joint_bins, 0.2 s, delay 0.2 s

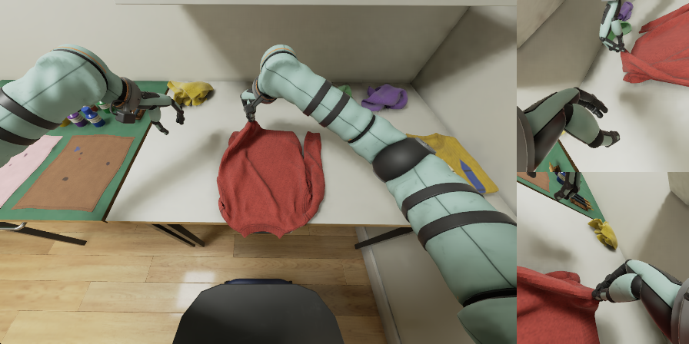R joints 85 27 -45 80 77 -89 52, 641 25 865, 1 0 -100, 82 57 1, 0, tips 11 38 105, 18 36 103, 3 40 106. L joints 65 72 -35 106 101 -79 34, 584 239 887, -1 0 -100, -83 56 0, 36, tips 13 -15 104, 18 -64 105, 3 -64 105. Torso joints 132. Base. Head 0 41. Camera 221 1 1222, 53 0 -85, 0 -100 0

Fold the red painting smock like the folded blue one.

128 128 128 128 128 128 128 0 128 128 128 128 128 128 128 128 128 128 128 128 128 128 128 128 115 128 128 128 128 128 128 128 128 128 128 128 128 128 128 128
